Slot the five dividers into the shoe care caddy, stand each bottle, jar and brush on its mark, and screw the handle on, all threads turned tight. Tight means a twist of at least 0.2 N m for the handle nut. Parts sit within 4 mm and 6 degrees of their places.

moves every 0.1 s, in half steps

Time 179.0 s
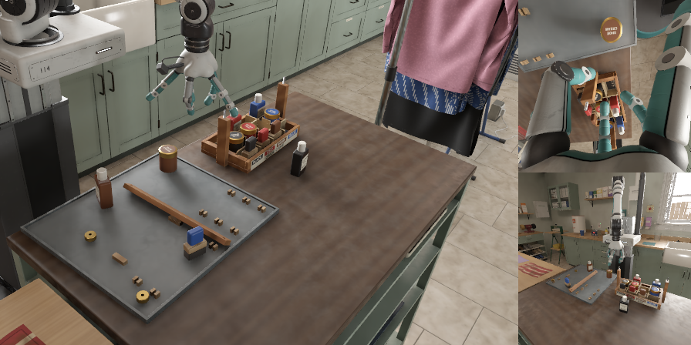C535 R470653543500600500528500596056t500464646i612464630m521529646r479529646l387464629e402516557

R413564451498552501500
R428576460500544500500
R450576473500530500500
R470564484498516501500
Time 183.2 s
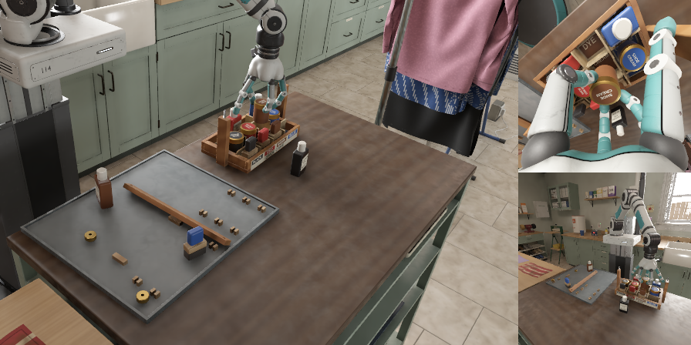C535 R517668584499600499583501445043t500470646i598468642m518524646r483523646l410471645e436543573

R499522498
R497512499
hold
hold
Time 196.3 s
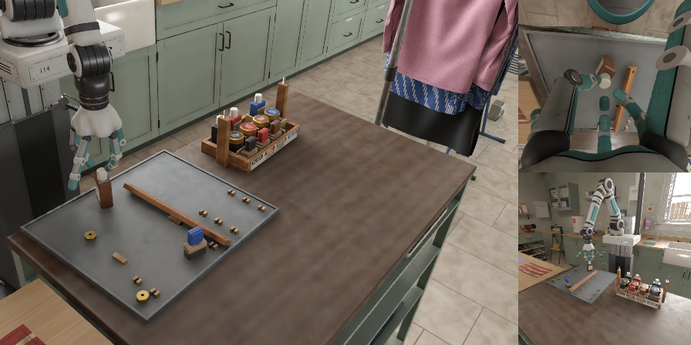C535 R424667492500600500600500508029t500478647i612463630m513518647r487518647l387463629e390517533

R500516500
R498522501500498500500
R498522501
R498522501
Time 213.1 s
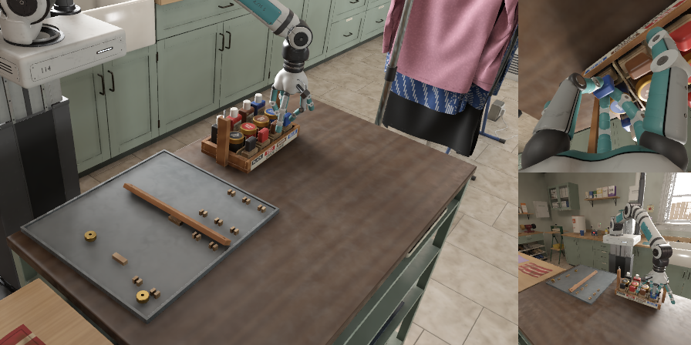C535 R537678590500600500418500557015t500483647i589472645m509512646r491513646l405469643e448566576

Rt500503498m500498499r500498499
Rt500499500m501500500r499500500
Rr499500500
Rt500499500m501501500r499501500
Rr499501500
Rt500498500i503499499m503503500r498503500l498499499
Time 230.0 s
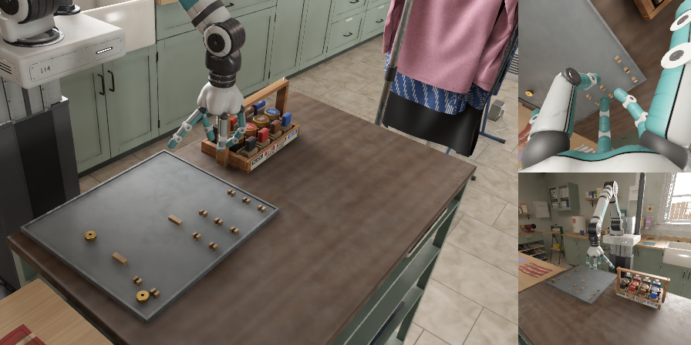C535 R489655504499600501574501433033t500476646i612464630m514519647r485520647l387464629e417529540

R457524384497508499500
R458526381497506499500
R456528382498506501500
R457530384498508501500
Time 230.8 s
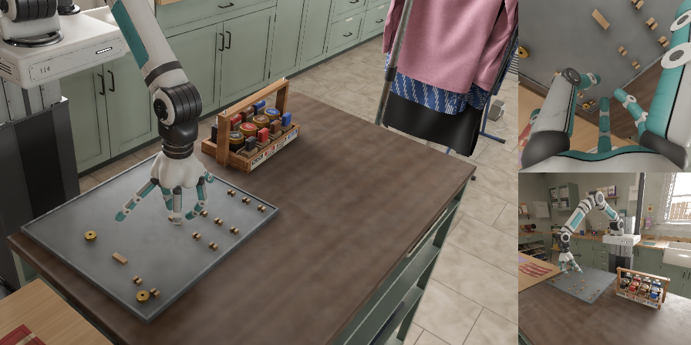C535 R472670453499600501567501426033t500476646i612464630m514519647r485520647l387464629e416544513

R459538387497506499500
R459542389497508499500
R461546393497508499500
R468544410498506501500
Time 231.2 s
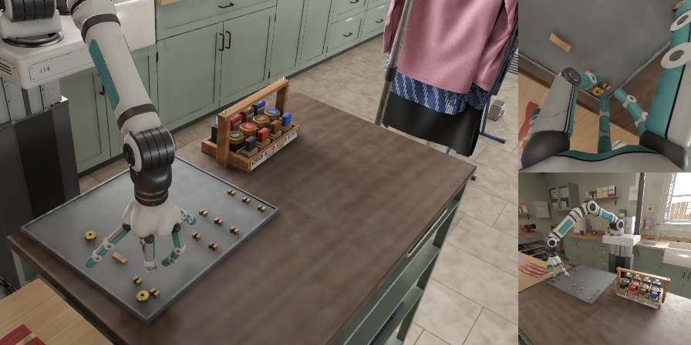C535 R464679428500600501563501422033t500476646i612464630m514519647r485520647l387464629e414559499

R475540428498504501500
R484532455497502499500
R490524476
R495514489
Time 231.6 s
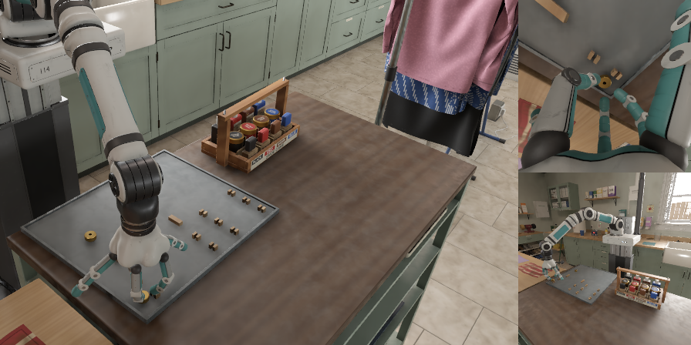C535 R461686419500600500562500421033t500476646i612464630m514519647r485520647l387464629e413571493

R497510497
R498504501
hold
hold
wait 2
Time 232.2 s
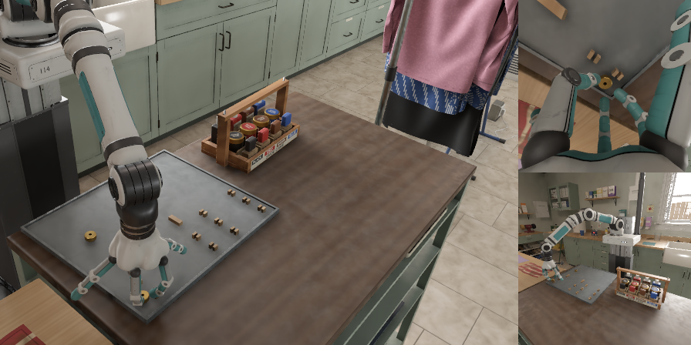C535 R461687419500600500562500421033t500476646i612464630m514519647r485520647l387464629e413572492

R500498504
R502498504
hold
R499498503
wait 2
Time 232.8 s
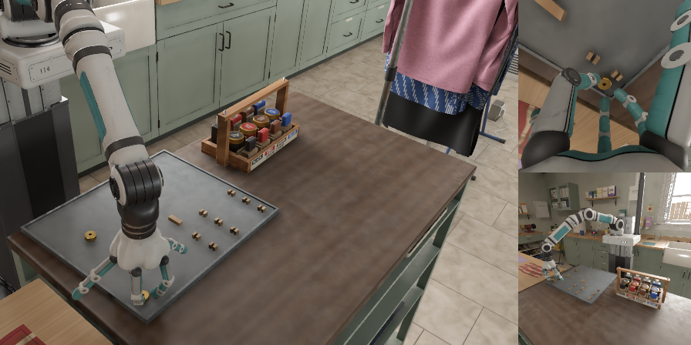C535 R461688419500600500562500421033t500476646i612464630m514519647r485520647l387464629e413572492

R499506503500502500500
R499516503
R498524501
R498524501t500501500m499498500r501499500
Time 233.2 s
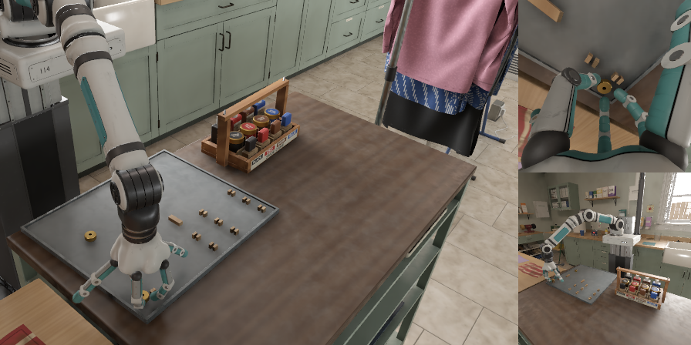C535 R461691419500600500561500421033t500476646i612464630m514519647r485520647l387464629e413574492

R498516501t500504500m497496500r503496500
Rt500504500m497496500
Rt500504500m496495500r503496500
R499498503t500504500m496495500r503496500
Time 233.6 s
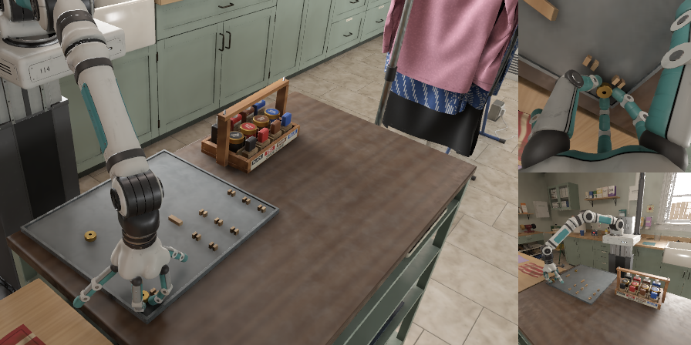C535 R461693419500600500561500421024t500480646i612464630m511515647r488517647l387464629e413576492

Rt500505500m496495499r503495499
Rt500502498m498498498r502498498
R497498503t500506496i497501503m496495496r504495496l504501503
R499484507t500510493i494502505m494492494r506492494l506502505
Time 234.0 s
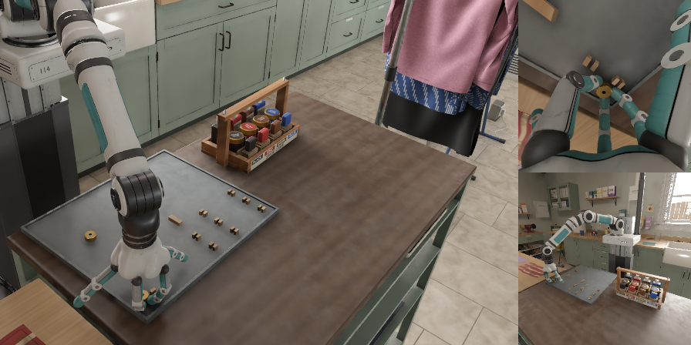C535 R461693419500600500561500421021t500481646i612464630m510514647r489515647l388464630e413576492

R502466514l506502505
R511448543500498500500t500510495i494502505l506502505
R517438575i494502505l506502505
R523434599500498500500i494502504l506502504
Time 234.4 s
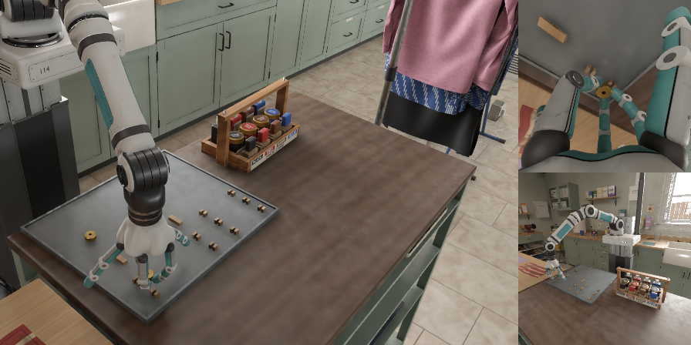C535 R463684428500600500562500421020t500481646i604466636m510513646r489515646l396466636e414563497

R525438611502498499500i494502504l506502504
R527442614502496499500i493502504r505493496l507502504
R527448614i493502504l507502504
R528450616501498502500i493502504l507502504
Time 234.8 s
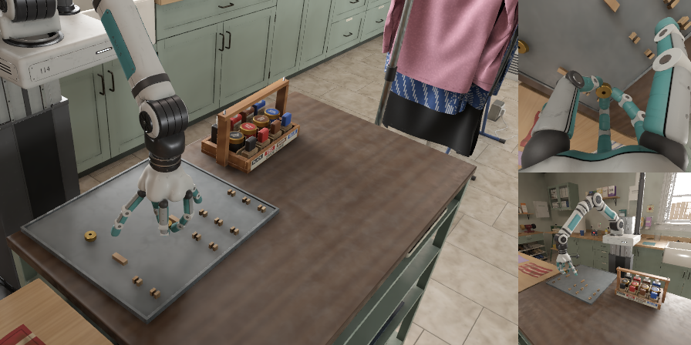C535 R469671453500600499563499423020t500481646i596469641m510513646r489515646l404469641e415544511

R528452618503498501500i493502504l506502503
R529454620502496499500l505502503
R529458620
R527460621503498501500
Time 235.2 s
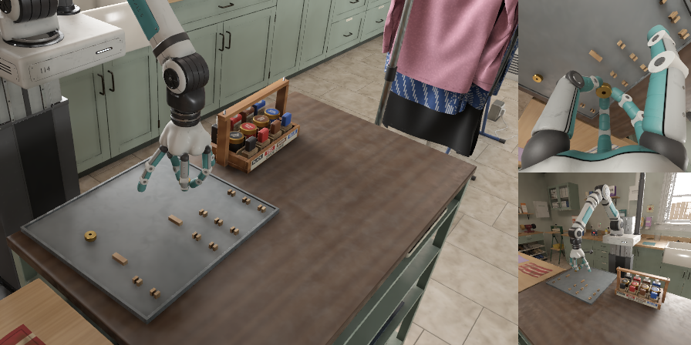C535 R475662479500600499565499424020t500481646i590471645m510513646r489515646l410471645e414532526

R527460619503496501500
R528462618
R529464620502498499500
R528468622502496499500
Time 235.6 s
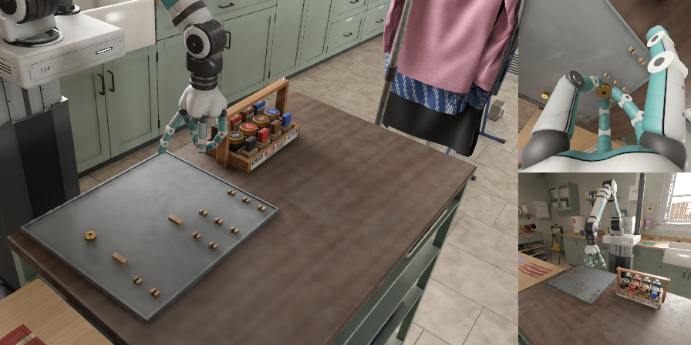C535 R481654505500600500566500425020t500481646i589471645m510513646r489515646l411471645e412525540

R528470622
R530472622
R528478618502498499500
R523488605503496501500
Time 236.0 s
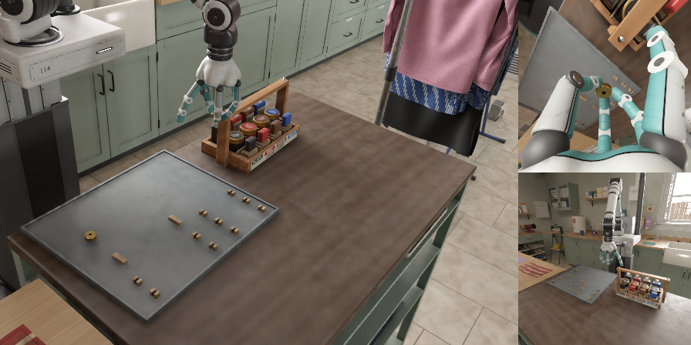C535 R488648532500600499568500427020t500481646i589471645m510513646r489515646l411471645e411521552

R519496585
R513504559502498499500
R507510534
R502512516
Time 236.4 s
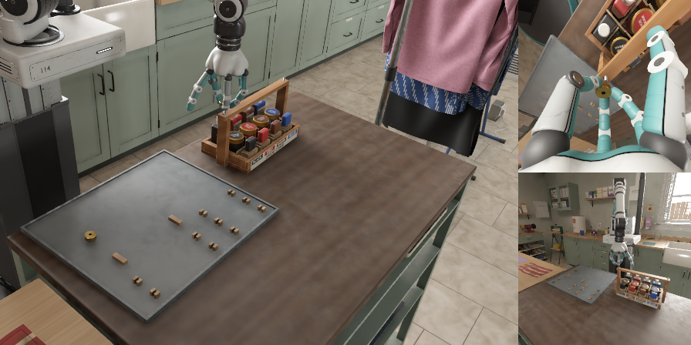C535 R491649546500600500569500428019t500482646i589471645m510513646r489515646l411471645e413522557

R499510507
R496504502
hold
hold
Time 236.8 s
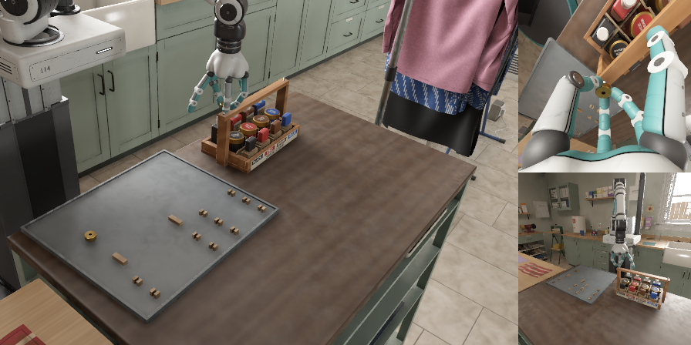C535 R491651547500600500569500428019t500482646i589471645m510513646r489515646l411471645e414522557

hold
hold
R497498497
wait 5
Rm495494496r505492495
hold
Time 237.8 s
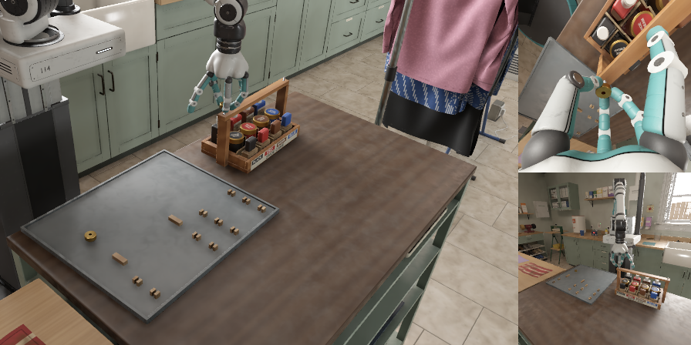C535 R491651547500600500569500428019t500482646i589471645m510513646r489515646l411471645e414522557

hold
R498500501
R499504503497498499500
R499506503
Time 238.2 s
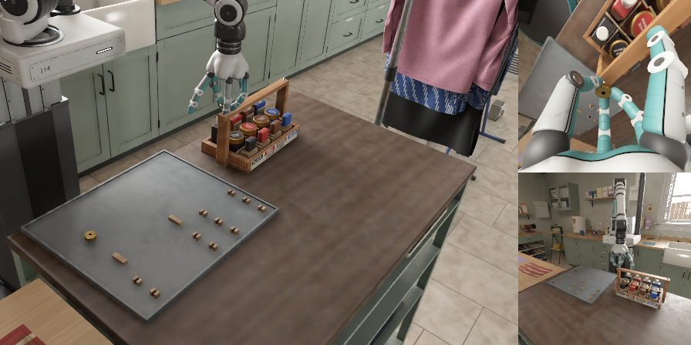C535 R492652547500600499570500428019t500482646i589471645m510513646r489515646l411471645e414523557

R498508501
R497508499
R496506500
R496502500
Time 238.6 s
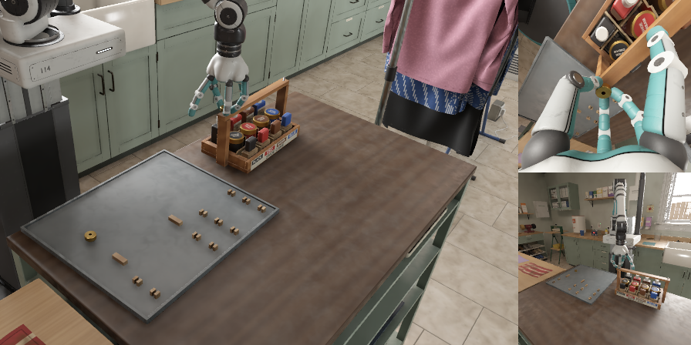C535 R492654547500600499570499428019t500482646i589471645m510513646r488515646l411471645e415523557

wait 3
Rt500505498m497497498r503495498
R496496502t500499500m500499500r500499500
Rm501500500r500501500
Rm501500500
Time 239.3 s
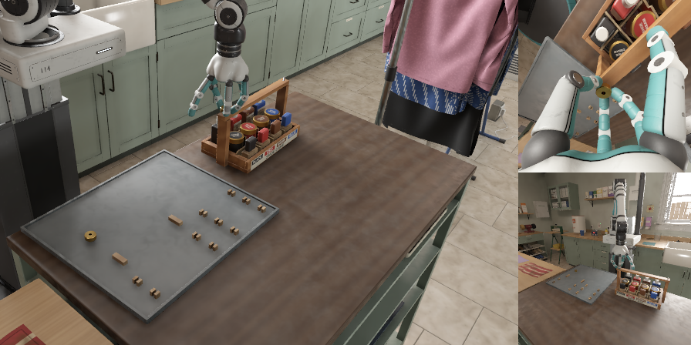C535 R492654547500600499570499428023t500481646i589471645m511515647r488517647l411471645e415523557

Rt500499499m501501499r500500499
R497498499t500498500r499500499
Rt500495500i502500499m503504499r497503499l498499499
Rt500496501i512496493m504505500r497504499l488496493
Rt500497501i513496492r498503501l485495491
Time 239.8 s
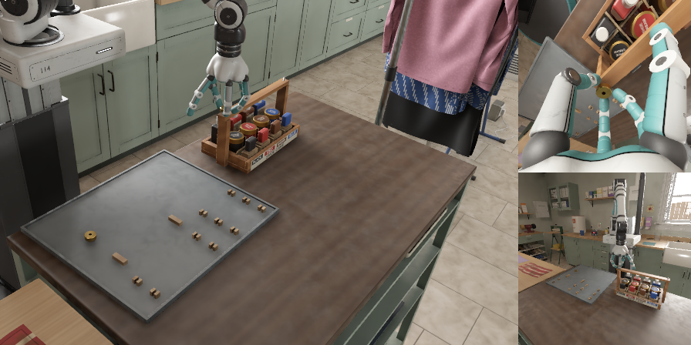C535 R492654547500600499570499428032t500476646i596469642m514519646r485520646l404469642e415523557

Rt500498501i513496492r500501501l485495490
Ri512496491l488496491
Ri510496492l491497493
hold
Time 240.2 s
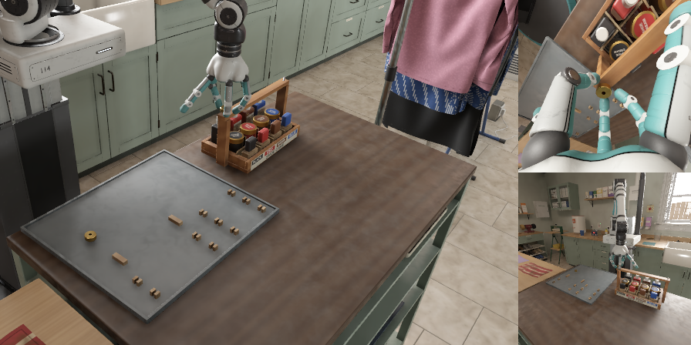C535 R492654547500600499570499428034t500475647i610464632m515520646r485520647l389464631e415523557

Ri504499496l497499497
R497490499
R497480499i501500499
R496474500
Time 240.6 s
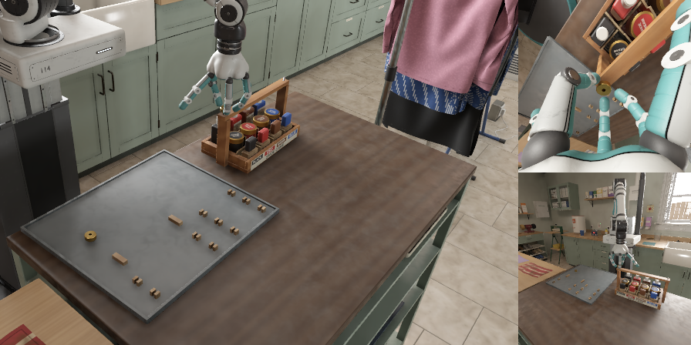C535 R492651547500600499570499428034t500475647i613464629m515520646r485520647l388464629e414523557

R496472500
R498478501
hold
hold
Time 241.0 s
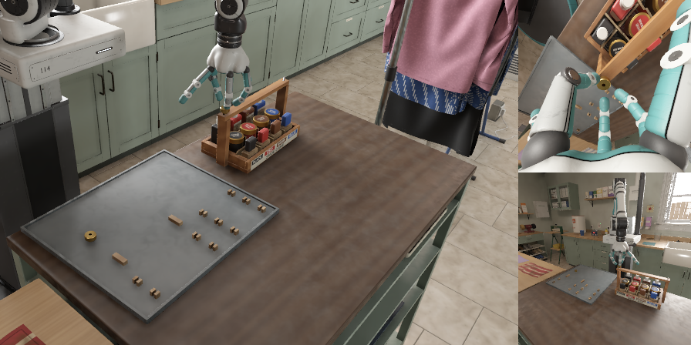C535 R492648548500600499570499428034t500475647i613464629m515520646r485520647l387464629e412521558

hold
hold
Rt500496502i498500502m502504502r497504502l502500502
Rt500479506i492503507m512517506r488517505l508503507
Rt500456505i482506513m525535505r474535505l518506513
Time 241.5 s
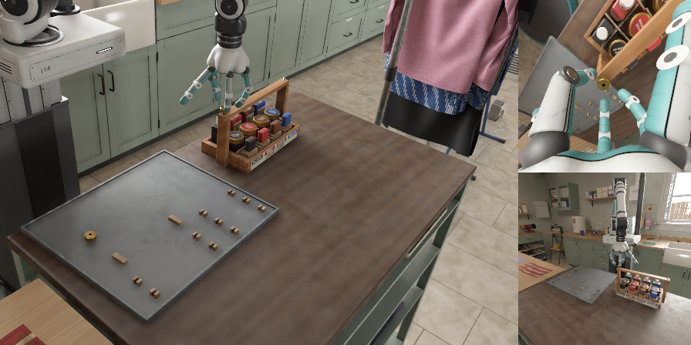C535 R492648548500600499570499428060t500461651i608465634m522530651r478530651l392465633e412521558

Rt500445498i477508515m532544499r468544499l523508515
Rt500460494i481506510m526536494r474536494l519506510
Rt500476494
Rl505501502
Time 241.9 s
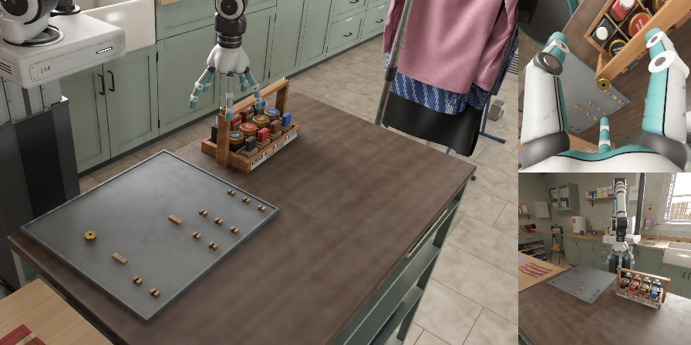C535 R492648548500600499570499428158t500411647i586472646m551571647r449571647l413472646e412521558

Rt500496499
Rt500502500i498500501m500500499r500501500l502501501
R496490500500496500500t500506500i495501500m498497500r502497500l505502500
R497478499500490500500t500509500i492503500m496494500r505494500l508503500
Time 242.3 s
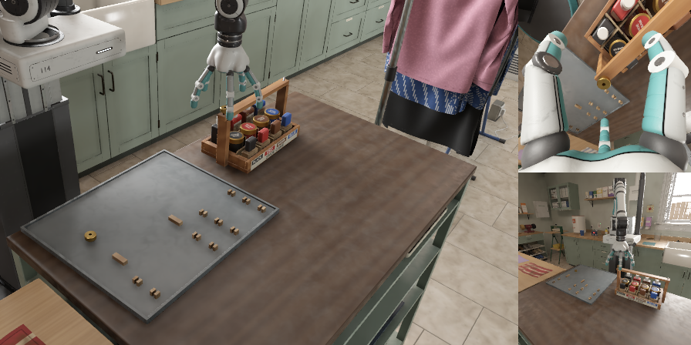C535 R492647548500600499571499430157t500413647i582473647m551570646r449570647l418473647e412521558

R497468499500470500500t500510500i491503500m494492500r506492500l509503500
R496464500500442500500t500510500i491503500m494492500r506492500l509503500
R495466498500420500500t500507500i490503500m494492500r506492500l510503500
R497472497500410500500t500506500i490503500m494492500r506491500l510503500
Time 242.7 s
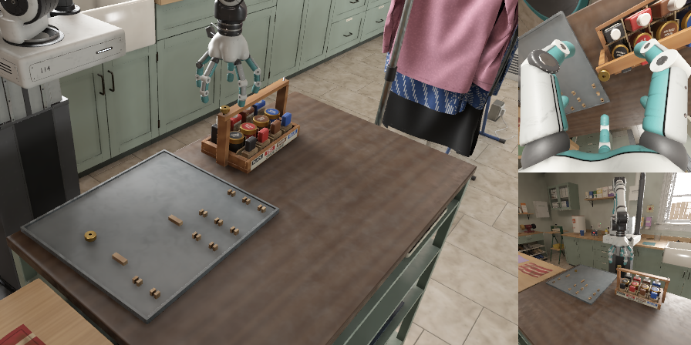C535 R492640547501600499595499470132t500425647i570477647m543559647r457560647l430477647e408519558

R497480499501406502500t500505500i489504500m493491500r506491500l511503500
R497486499501404502500t500506500i489504500m493491500r506491500l511504500
R496488500500404500500t500507500i489504500m493490500r507491500l511504500
R496490500500404500500t500508500i489503500m493490500r507491500l511504500
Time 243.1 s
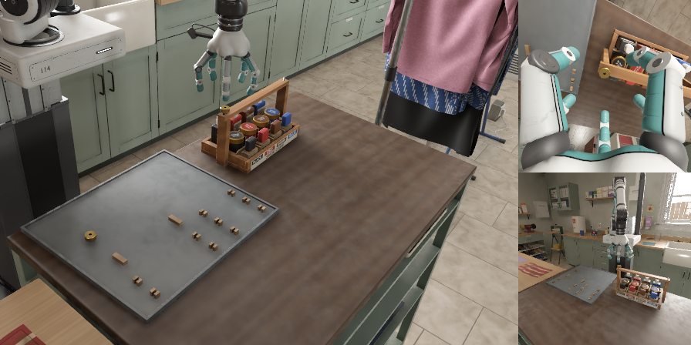C535 R492637547500600500591500541108t500433647i557482647m535548647r465549647l443482647e407518558

R496492500500404500500t500508500i489503500m493491500r507491500l511503500
R497496499500404500500t500508500i489503500m493491500r507491500l511503500
R497498499500404500500t500509500i489504500m493491500r507490500l511503500
R497500499500404500500t500509500i489504500m493490500r507490500l511504500
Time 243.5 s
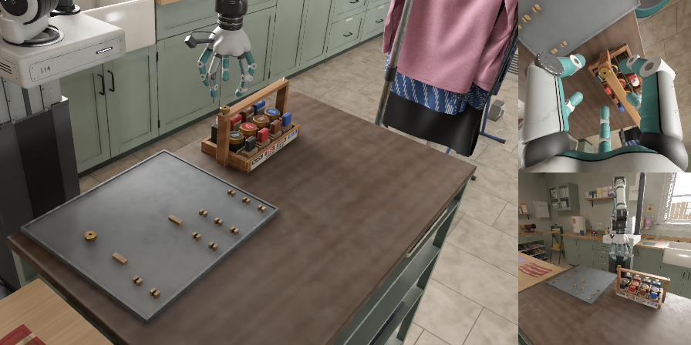C535 R491637547500600500540500592083t500444647i544486647m527537647r473538647l456485647e407518558

R497500499500404500500t500509500i489504500m493490500r507490500l511504500
R497502499500404500500t500510500i489504500m493490500r507491500l511504500
R496506500502404499500t500511500i489504500m494491500r507491500l511504500
R496508500502404499500t500511500i489504500m494491500r507491500l511504500
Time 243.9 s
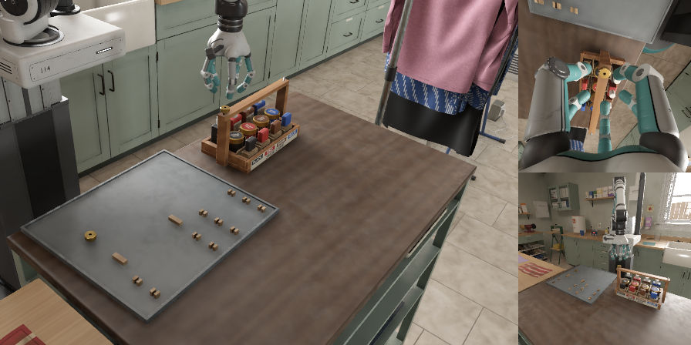C535 R491638547500600501469499595056t500457647i531490647m519526647r481527647l469490647e407518558

R497512497500404500500t500511500i495502500m497496500r503495500l506502500
R497516497500406500500t500511500i494501500m497495500r503495500l506502500
R496520500500416500500t500511500i496501500m498497500
R496524500499430498500t500507500
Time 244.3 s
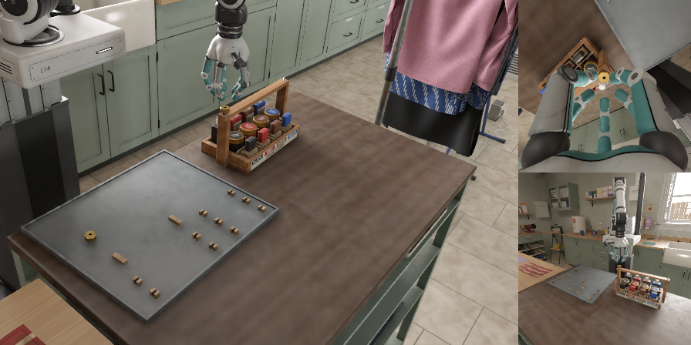C535 R491642547499600500417499556038t500471647i524492647m515521647r485521647l476492647e409520558

R496524500499450498500t500506499r501498499
R496520500500470500500t500504498i495502498m496495498r504495498l505501498
R497516499500484500500t500502500i500500499m499500500r500499500l500500499
R497512499t500501500i501500500m500501500
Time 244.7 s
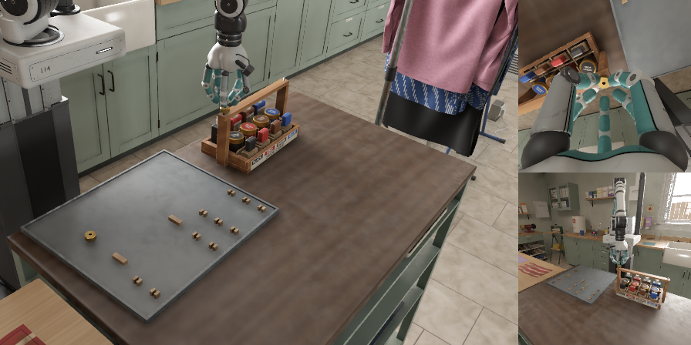C535 R491647547499600500407499537031t500475646i522493646m513518646r487518646l478493646e412521557

R496506500l498499501
hold
Rr500501500
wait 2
R500502500
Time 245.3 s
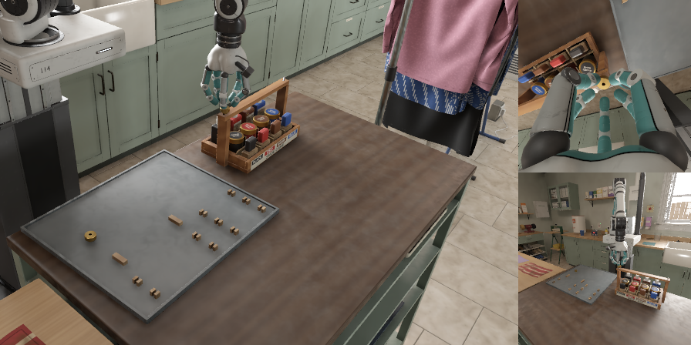C535 R491648547499600500407500537033t500476646i523493646m514520647r486520647l477492647e412521557

R500510500
R498520501501498497500
R497526499
R496520500500500500500
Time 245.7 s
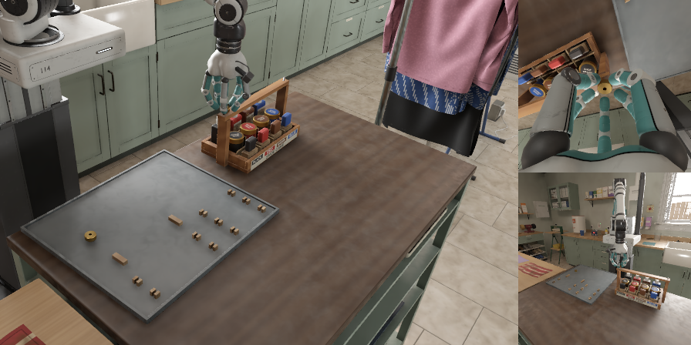C535 R492652547500600500407500536033t500476646i523493646m514520647r486520647l477492647e414523557

R497508499
hold
Rr500499500l501500500
Rt500503500i497501500m498497500r503496500l504502500
Rt500505500i495501500m497496500l505502500
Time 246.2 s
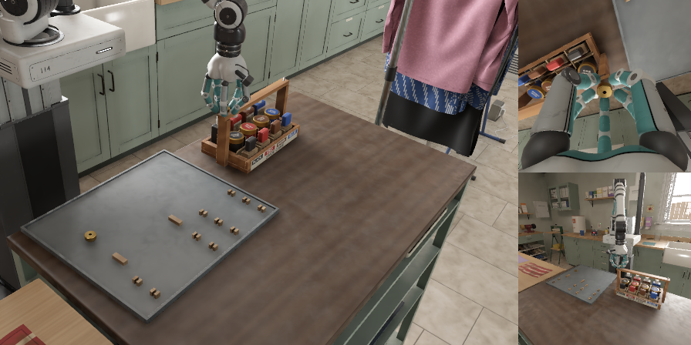C535 R492653547500600500407500537031t500476646i523493647m514520647r486519647l478493647e415523557

Rm497496500r503495500l505502500
Rt500505500i495501500m497496500r504495500l506502500
Rt500505500i495502500m497495500r501499499l506502499
Rt500501500i495502500m500500499l501500499
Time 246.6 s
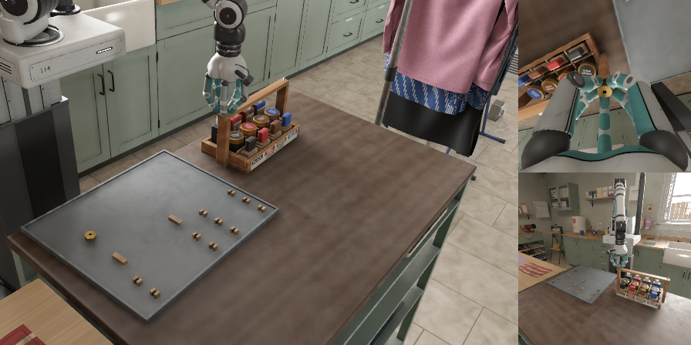C535 R492653547500600500407500537023t500481647i518494647m512516648r489516648l482494648e415523557

Rt500502499i498501499m498497498r503495498l504501498
Rt500506497i493502495m494492495r507490495l510503495
Rt500508495i490503493m492488493r509487493l514505493
Rt500508496m492489494
Ri489503494
hold
R497498499t500508496i489504494m492490493
Rt500509496i488504494m491489493r508487493l514506493
Rt500510495i487504493m490488492r509487492l515506492
R497498499500504500500r509486492
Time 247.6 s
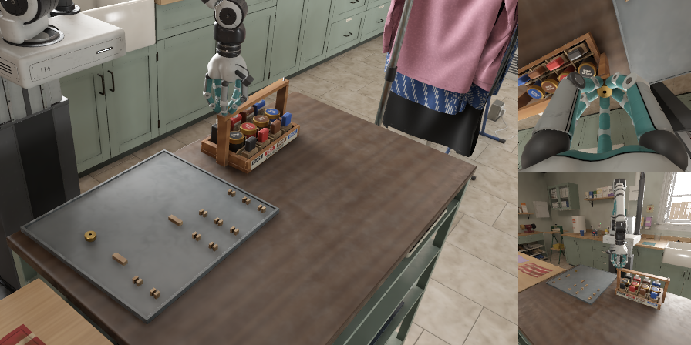C535 R492653547500600500407500537020t500482646i516494646m511515647r490515647l483494647e415523557

R497500499500510500500r509486491l515506491
R497500499500536500500i486505492
R497500499499574498500t500511494m490487491r510485490l516507490
R497500499499596498500r510485491
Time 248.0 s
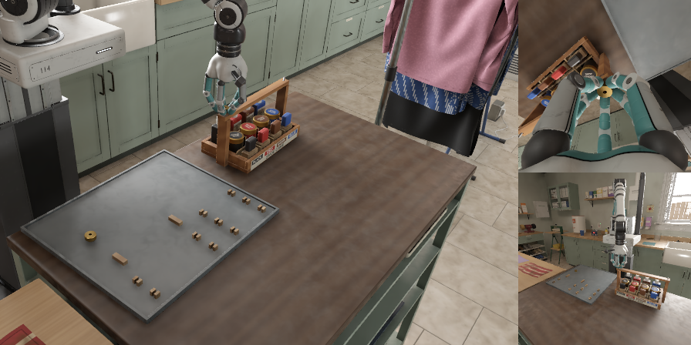C535 R492653547500600500422500562020t500483646i516495646m511515647r490515647l484494647e415523557

R497500499500602500500l516507491
R497500499500604500500m489487491r509485491
R497500499500604500500
R497498499500602500500
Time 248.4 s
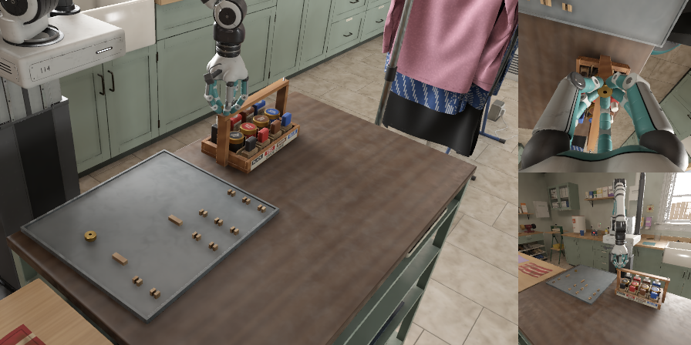C535 R491653547500600500488500599020t500483646i516495646m511515647r490515647l484495647e415523557

R497498499500602500500
R498500501500604500500
R498500501500604500500
R497498499500604500500
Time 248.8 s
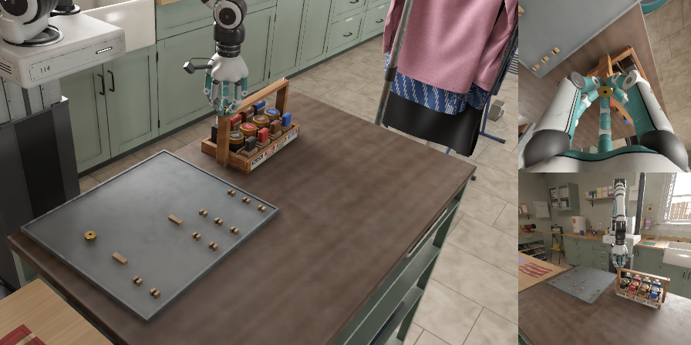C535 R491653547500600500561500579020t500483646i517494646m511515647r490515647l484495647e415523557

R497498499500602500500
R500498500500602500500
R500498500500604500500
R499498498500604500500
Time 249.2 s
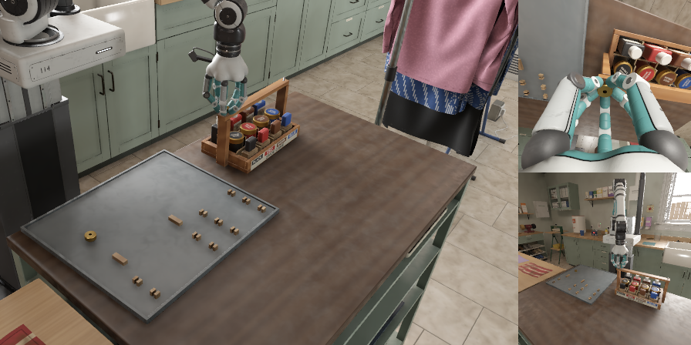C535 R491653547500600500599500513020t500482646i517494646m511515647r490515647l484494647e415523557

R499498498500604500500
R499498498500604500500
R499498498499602498500
R499498498499602498500
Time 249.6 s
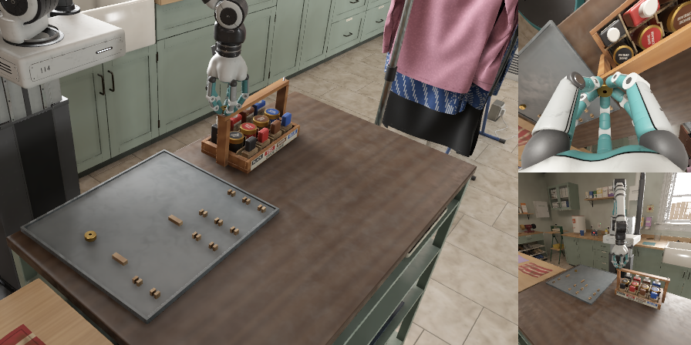C535 R491653547499600500580500439020t500482646i517494646m511515647r490514647l484494647e415523557

R499498498500604500500
R499498498500604500500
R499498498499602498500i485506491r508485491l515508491
R499498498499602498500
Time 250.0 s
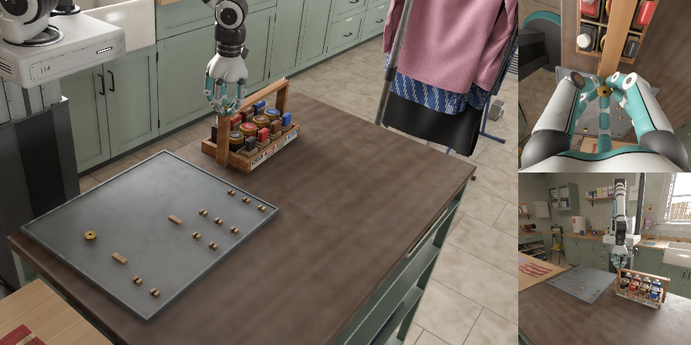C535 R491653547499600500514500401020t500482646i516494646m511515647r490514647l484494647e416524557

R499498498500604500500
R497498499500604500500
R497498499499604498500
R497498499499604498500
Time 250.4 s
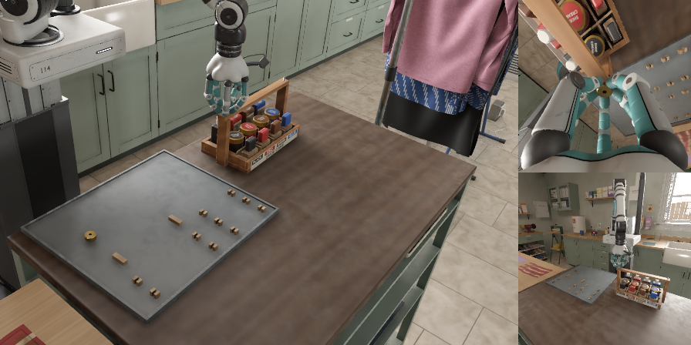C535 R492654547499600500440500420020t500482646i516495646m511515647r490514647l484494647e416524557

R497498499499602498500
R497498499500602500500
R497498499500592500500t500507497i490503495m493491495r506490495l510505495
R497498499499560498500t500502499i498501499m498498499r501498499l502501499
